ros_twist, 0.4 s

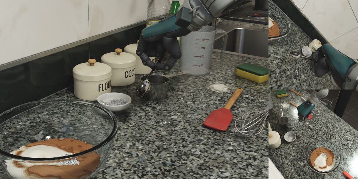R 534 -442 135, 0 -19 -98, 71 -69 13, 0, tips 18 38 106, 19 53 109, 7 45 64, -10 42 57, -22 41 52. Camera 747 263 391, -21 -90 -38, -98 22 2

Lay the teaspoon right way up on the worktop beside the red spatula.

twist: {linear: {x: -0.181, y: -0.082, z: -0.111}, angular: {x: 0.32, y: -0.28, z: -0.15}}
gripper: {position: 0.000}
thumb: {thumb_x: 0.003, thumb_y: -0.003, thumb_z: 0.003}
index: {index_x: 0.000, index_y: 0.000, index_z: 0.000}
middle: {middle_x: 0.000, middle_y: 0.000, middle_z: 0.000}
ring: {ring_x: 0.000, ring_y: 0.000, ring_z: 0.000}
little: {little_x: 0.000, little_y: 0.000, little_z: 0.000}
